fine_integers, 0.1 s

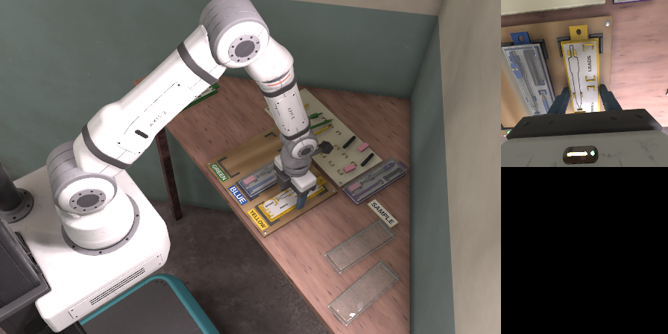R 505 -119 24, 0 0 -100, -4 -100 0, 57. Base. Camera -39 -668 1151, 36 49 -80, 80 -60 0
50513,-11935,2364,31409,-612,-66,5706,0,0,0

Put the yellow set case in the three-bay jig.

50526,-11939,2340,31413,-596,-55,7206,12,0,0
